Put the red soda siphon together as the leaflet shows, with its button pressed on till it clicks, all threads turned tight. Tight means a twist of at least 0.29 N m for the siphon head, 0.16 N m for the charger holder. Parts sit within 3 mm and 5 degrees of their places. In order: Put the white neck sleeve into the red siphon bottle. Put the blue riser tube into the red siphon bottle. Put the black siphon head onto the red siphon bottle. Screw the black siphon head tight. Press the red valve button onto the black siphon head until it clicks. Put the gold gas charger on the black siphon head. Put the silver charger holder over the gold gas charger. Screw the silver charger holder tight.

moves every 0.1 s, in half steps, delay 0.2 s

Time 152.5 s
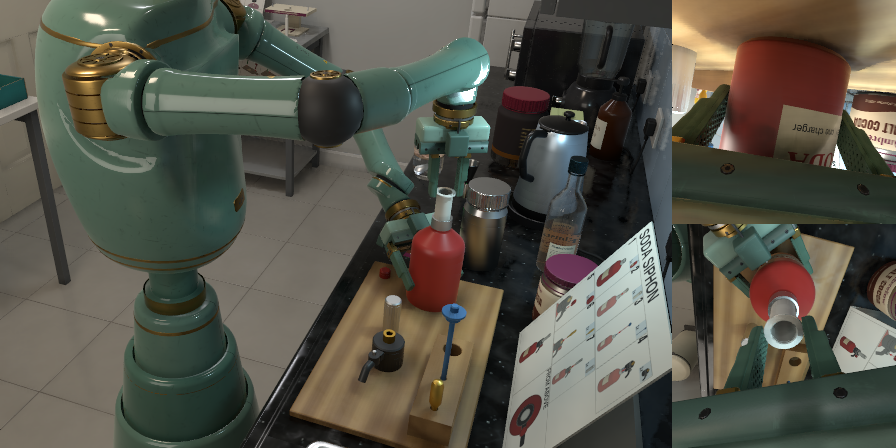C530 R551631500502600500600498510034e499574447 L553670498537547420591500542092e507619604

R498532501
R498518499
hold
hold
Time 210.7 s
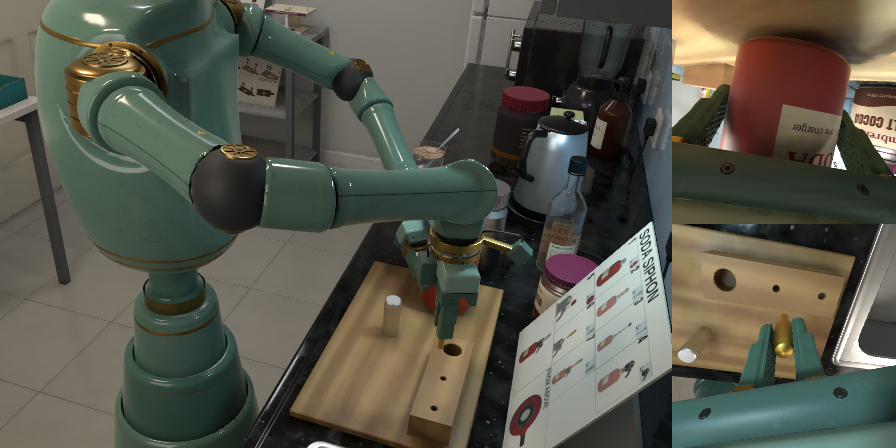C530 R544646439500600500508500400017e478579412 L558669496533547418593500537092e512612601

R513438596500458500500 L496504501
R515438597500456500500
R515438595500456500500
R514438600500456500500
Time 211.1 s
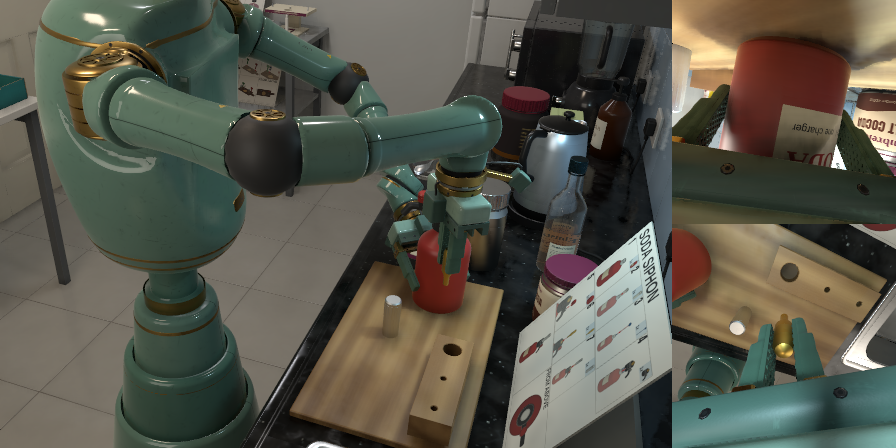C530 R547633459500600500536500407017e486572422 L556670497533547418593500537092e511614601

R514444602500458500500
R515454606500458500500
R514468602500464500500
R514480592499474498500
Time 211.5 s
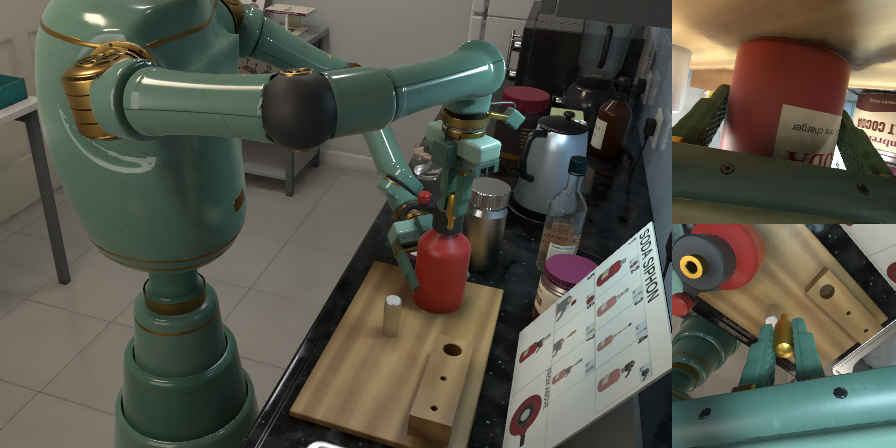C530 R550621480500600500563500423017e494564437 L555670497533547418593500537092e511614601

R510490568501482498500
R507496542502490499500
R503498520502494499500
hold
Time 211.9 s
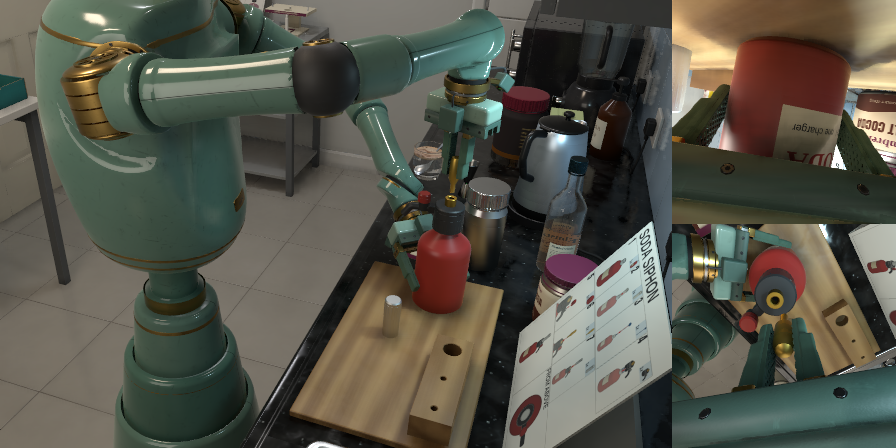C530 R553617497500600500576500435017e499563450 L555670497533547418593500537092e511614601

hold
hold
hold
R498510501
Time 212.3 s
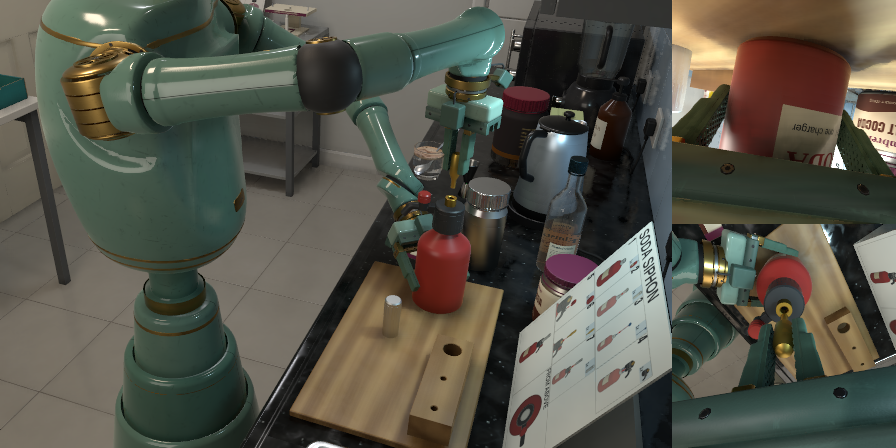C530 R553617499500600500577500437017e499563450 L555670497533547418593500537092e511614601

R498520501
R498522501
R498518501
R498518501
